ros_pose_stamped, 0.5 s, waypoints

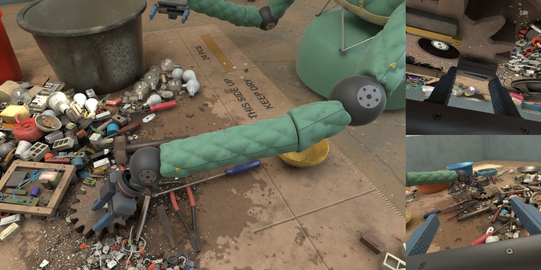R 776 -229 284, 44 89 -7, 89 -44 8, 110. L 1125 384 55, 73 0 -68, -1 100 0, 49. Camera 975 827 700, -21 -69 -69, -95 31 -2
right_pose: {position: {x: 0.7761, y: -0.2288, z: 0.2840}, orientation: {x: -0.606, y: -0.412, z: -0.594, w: 0.333}}
right_gripper: {position: 0.1100}
left_pose: {position: {x: 1.1252, y: 0.3836, z: 0.0548}, orientation: {x: -0.003, y: 0.916, z: 0.000, w: 0.401}}
left_gripper: {position: 0.0493}

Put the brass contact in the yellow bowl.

right_pose: {position: {x: 0.7761, y: -0.2282, z: 0.2843}, orientation: {x: -0.605, y: -0.412, z: -0.594, w: 0.333}}
left_pose: {position: {x: 1.1253, y: 0.3833, z: 0.0469}, orientation: {x: -0.004, y: 0.917, z: 0.003, w: 0.399}}
left_gripper: {position: 0.0613}
